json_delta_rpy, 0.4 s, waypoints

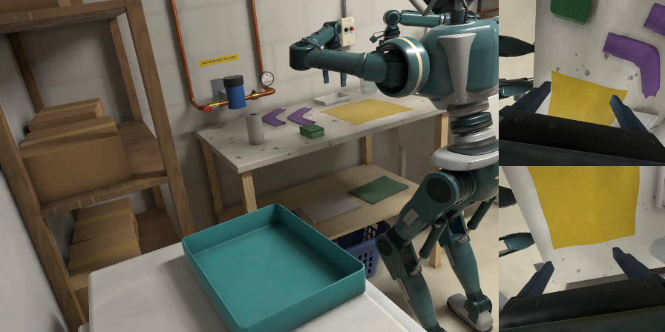R 473 -147 1055, 0 1 -100, 100 0 0, 110. L 472 157 1053, 0 0 -100, 100 0 0, 110. Base. Camera -888 1099 1390, 87 -32 -38, -40 -91 -14

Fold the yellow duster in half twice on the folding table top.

{"right": {"position": {"x": -1.0, "y": 1.1, "z": 0.9}, "rotation": {"roll": -0.1, "pitch": -0.1, "yaw": 0.0}}, "left": {"position": {"x": -1.4, "y": 0.9, "z": 0.6}, "rotation": {"roll": -0.1, "pitch": -0.2, "yaw": 0.0}}, "base": {"forward": 15.1, "left": -10.2, "turn_left": -1.9}}
